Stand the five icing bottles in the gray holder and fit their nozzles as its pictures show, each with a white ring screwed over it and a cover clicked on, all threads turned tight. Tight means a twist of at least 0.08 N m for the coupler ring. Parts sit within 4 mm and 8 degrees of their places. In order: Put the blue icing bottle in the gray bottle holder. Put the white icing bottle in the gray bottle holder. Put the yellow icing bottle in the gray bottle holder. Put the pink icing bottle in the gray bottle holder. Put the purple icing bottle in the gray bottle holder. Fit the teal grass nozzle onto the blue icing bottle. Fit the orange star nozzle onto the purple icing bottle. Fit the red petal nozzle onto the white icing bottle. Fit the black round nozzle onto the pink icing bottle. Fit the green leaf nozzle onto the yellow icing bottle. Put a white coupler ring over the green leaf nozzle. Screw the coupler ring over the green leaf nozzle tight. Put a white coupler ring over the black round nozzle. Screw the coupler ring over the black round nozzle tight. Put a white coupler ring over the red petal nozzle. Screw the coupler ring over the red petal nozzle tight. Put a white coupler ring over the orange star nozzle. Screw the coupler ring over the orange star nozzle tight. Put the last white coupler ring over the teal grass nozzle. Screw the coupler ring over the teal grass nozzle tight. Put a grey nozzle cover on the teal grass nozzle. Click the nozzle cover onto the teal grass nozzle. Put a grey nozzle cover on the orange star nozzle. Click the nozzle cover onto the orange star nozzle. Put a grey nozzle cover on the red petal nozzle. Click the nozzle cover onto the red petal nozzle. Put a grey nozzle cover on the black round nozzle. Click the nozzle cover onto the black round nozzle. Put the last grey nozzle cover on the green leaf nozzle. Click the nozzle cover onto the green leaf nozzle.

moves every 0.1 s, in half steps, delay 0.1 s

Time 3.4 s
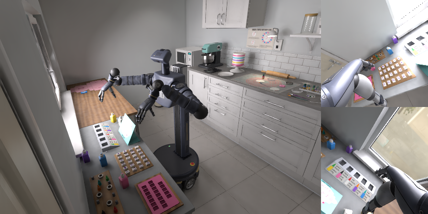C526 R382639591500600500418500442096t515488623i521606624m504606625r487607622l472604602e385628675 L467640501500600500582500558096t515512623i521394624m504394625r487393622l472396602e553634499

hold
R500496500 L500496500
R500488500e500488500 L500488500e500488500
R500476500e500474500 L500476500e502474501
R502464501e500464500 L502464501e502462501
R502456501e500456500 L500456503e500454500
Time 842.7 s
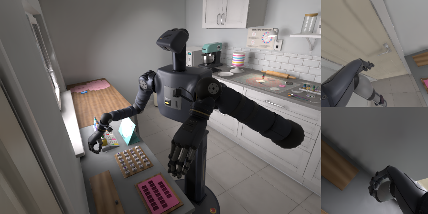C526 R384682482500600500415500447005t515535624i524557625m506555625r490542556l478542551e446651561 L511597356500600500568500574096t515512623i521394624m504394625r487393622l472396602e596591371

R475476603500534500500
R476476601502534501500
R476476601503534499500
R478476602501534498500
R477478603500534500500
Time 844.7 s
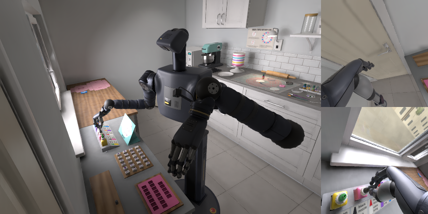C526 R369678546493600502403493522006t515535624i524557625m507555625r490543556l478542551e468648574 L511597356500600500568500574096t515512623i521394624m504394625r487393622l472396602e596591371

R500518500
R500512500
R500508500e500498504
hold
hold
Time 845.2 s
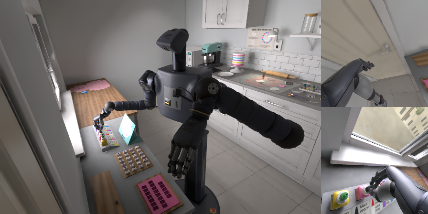C526 R369682546493600502403493522006t515535624i524557625m507555625r490543556l478542551e469649573 L511597356500600500568500574096t515512623i521394624m504394625r487393622l472396602e596591371

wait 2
Rt500504499i499498500m500498499
R500498500500502500500t500499500i500499500m500499500
R500492500t500498500i500501500m500501500
R500486500500498500500t500497500i500503500m500503500
R500480500500498500500t500498500i500504500m500504500
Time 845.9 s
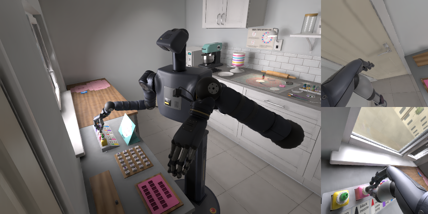C526 R369681546493600502403493523008t516533624i524557625m507555626r490543556l478542551e469649573 L511597356500600500568500574096t515512623i521394624m504394625r487393622l472396602e596591371

R501478503t500498500
R500486500t500499500m500504500r500498502l500499501
R500496500i500501500r500499504l501498505
Rt500501500r500497505l500499504
Rr500499506l501498504
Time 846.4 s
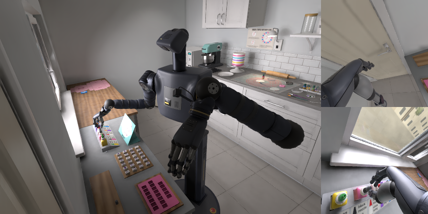C526 R369677546493600502403493522015t515531624i524561625m507561625r490541558l478541552e468648574 L511597356500600500568500574096t515512623i521394624m504394625r487393622l472396602e596591371

Rt500504500i500496500m500495500r500499506l500499505
R498500499t500505500i500495500
R496500498500502500500t500505500i500495500m500494500
Rt500505500i500494500m500494500
R501500498500498500500t500504500i500495500m500494500
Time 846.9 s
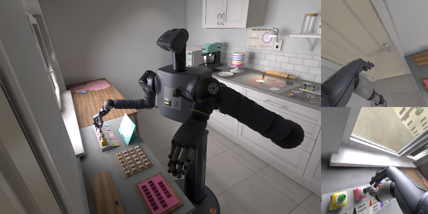C526 R369677546493600502403493522007t515535624i524558626m507557626r490540566l478539559e467648574 L511597356500600500568500574096t515512623i521394624m504394625r487393622l472396602e596591371

Rt499504500i500494500
R500502500t499505500
R499504502t500502499i499498499m499498499
R500506500t501508497i498495498m499496498r500500499l501500499
R500512500r500500497l501501497
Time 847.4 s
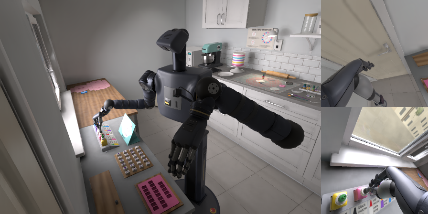C526 R369677546493600502403493521000t515541625i524551626m507551626r490540566l478539559e467648574 L511597356500600500568500574096t515512623i521394624m504394625r487393622l472396602e596591371

R500520500t500504499i500498499m500498499
R502528501i500498499m500497499r500500497
R502536501t501507498i499496499m500496499r500501498l500500498
R501536503r500501498
R502536505
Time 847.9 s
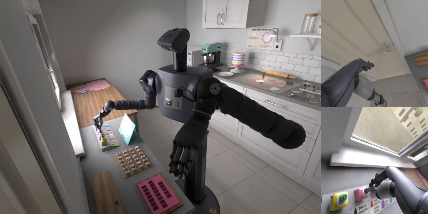C526 R369679545491600502403491521000t515542624i524550625m506549624r490540562l479540556e468649573 L512597355500600500568500574096t515512623i521394624m504394625r487393622l472396602e596591371

R500536504
R501534503
R501522503
R500510504
R498500504m500498500
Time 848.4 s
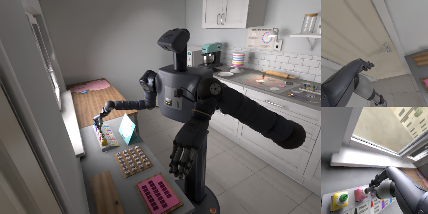C526 R369679545492600502403491521000t515543624i524550626m506548624r490541561l479540555e468649573 L512597355500600500568500574096t515512623i521394624m504394625r487393622l472396602e596591371

R501492503t501508497i499496498
R501492503t501509497m500497499r500501499
Rt501510497i499495498m499496498r500501498l500501499
Rt501511496
Rt501512496i498494498m499495497r500500498l500501498
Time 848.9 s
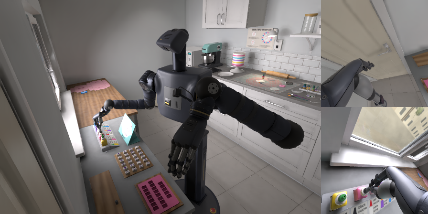C526 R369677546493600502403493522000t515542624i524550625m506549625r490542560l478540555e467648574 L511597356500600500568500574096t515512623i521394624m504394625r487393622l472396602e596591371

R500500500t501512495i498494497r500500498
Rt501513495i498493497m500494497r500501498
Rt501512495i498494497m500495497
R503500499t501504498i499500499m500501499r500500502l501500501
R505500498t500493500i500508500m500510500r500497504l500500503
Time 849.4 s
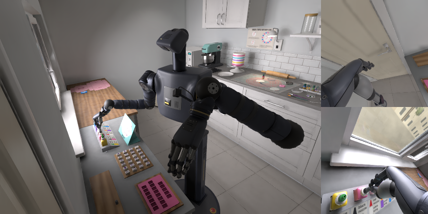C526 R369677546493600502403493522000t515544624i524550625m506549625r490542558l478541553e467648574 L511597356500600500568500574096t515512623i521394624m504394625r487393622l472396602e596591371

R503502499t500487501i500513501m500513501r500498507l500499504
R500506500i500510500m500512501l500499503
R500508500i500507500r500500504
R500512500l500500502
R500518500
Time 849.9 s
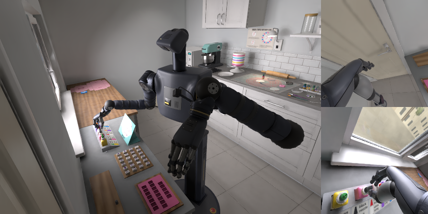C526 R370678545493600502403493522016t515531624i524562625m506563625r490540565l478540557e468649574 L511597356500600500568500574096t515512623i521394624m504394625r487393622l472396602e596591371

R500518500
R500510500
Rl501499501
hold
hold
R500500500500502500500t499505500i500496500m500495500
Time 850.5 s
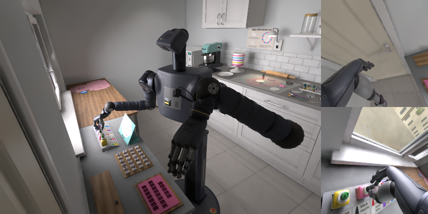C526 R369682545493600502403493522018t516531624i524563625m506564625r490540566l479539559e469649573 L511597356500600500568500574096t515512623i521394624m504394625r487393622l472396602e596591371

hold
Rt500505500i500496500m500495500
Rt500502500i499497500m500498500
R500498500500498500500t501505499m500498499
R500496500t501509497i499497499m500496498r500500497l500500498
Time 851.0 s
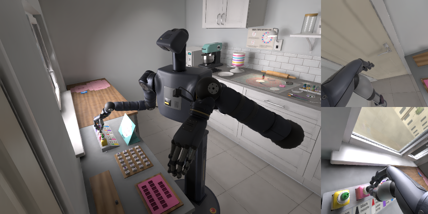C526 R369682545493600502403493522009t515535625i524559625m506559626r490540566l479539559e469650572 L511597356500600500568500574096t515512623i521394624m504394625r487393622l472396602e596591371

R500492500t501510497i499496499e497492507
R500486500t501510497i499495498m500495498r500500497l501500497
Ri499494498r500500497
Rr500500497l501501498
R500496500t500510497m500495498r500500497l500500498
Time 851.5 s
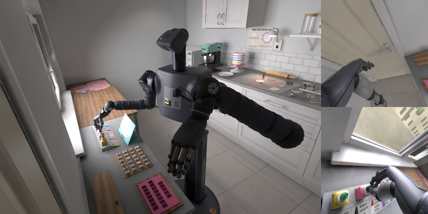C526 R370680545493600502403493522006t515537624i524558625m506558625r490540562l479539556e469648574 L511597356500600500568500574096t515512623i521394624m504394625r487393622l472396602e596591371

Rr500500497l500500498
Rl500500498
Rr500501497l500501498
hold
R500504500t501505498i500498499m500498499r500500499
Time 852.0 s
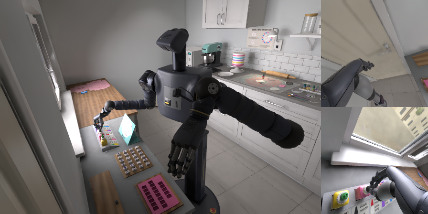C526 R369680545493600502403493522005t515537624i524558625m506558625r491540558l479540553e468648574 L511597356500600500568500574096t515512623i521394624m504394625r487393622l472396602e596591371

R500512500500502500500t500499500i500501500m500501500r500499501l500499501
R500512500t500498500i500502500m500502500
R500506500t500497500i500503500m500503500r500500501
R502490501500494500500t500496500i500504500m500504500
R502472501500486500500t500491500i500508500m500508500r500500502l500500502
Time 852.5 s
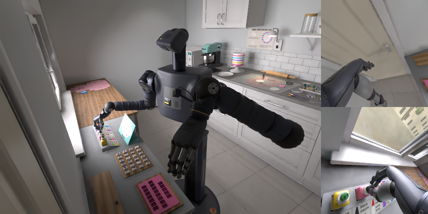C526 R369681545493600502403493522011t515535624i524561625m507560625r491540559l478539553e469649573 L511597356500600500568500574096t515512623i521394624m504394625r487393622l472396602e596591371

R504460491501476498500t500491500i500508500m500508500r500500503l500500503
R511456474501470498500t500493500r500499503l500500503
R522468449503466499500l500500503
R532488422503464499500r500500502
R539502406501466498500
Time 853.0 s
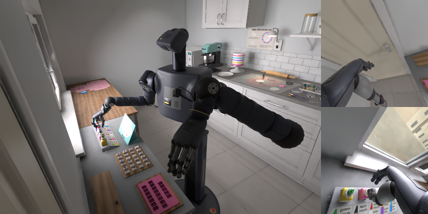C526 R373672537494600502400494496029t514525624i524569625m507569625r491539562l478539557e467643579 L511597356500600500568500574096t515512623i521394624m504394625r487393622l472396602e596591371

R541508400501466498500r500500502l501500502e482498501
R541512400502464496500e475498498
R540514402502464496500r499500502e474502491
R540516402501466498500e470506485
R541518400499466497500
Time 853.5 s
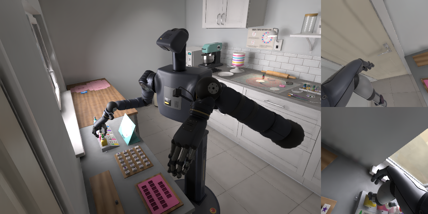C526 R384675510495600502407496463029t514525624i524569625m507569625r490539565l479539559e462643578 L511597356500600500568500574096t515512623i521394624m504394625r487393622l472396602e596591371

R541518400499464497500r500501501
R541518400501464498500
R540518402501466498500
R540518402499466497500
R541518400499466497500
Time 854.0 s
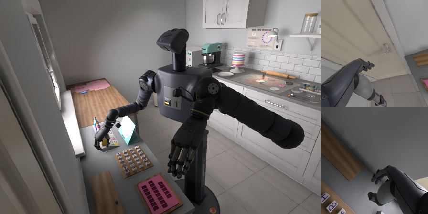C526 R396680482496600502425499434029t514525624i524569625m507569625r490540566l479539559e451647570 L511597356500600500568500574096t515512623i521394624m504394625r487393622l472396602e596591371

R541518400499464497500
R541518400498464499500
R541518400498466499500
R541518400499466497500
R541520400499464497500
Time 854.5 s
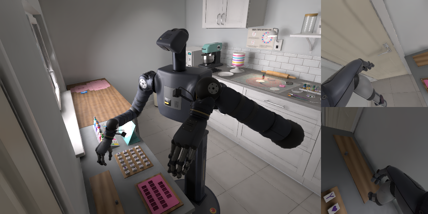C526 R408685454497600501451499413029t514525624i524569625m507569625r490540566l479539559e441653553 L511597356500600500568500574096t515512623i521394624m504394625r487393622l472396602e596591371

R540520402499464497500
R540518402499466497500
R541516400499466497500
R541518400498466499500
R539520406498466499500
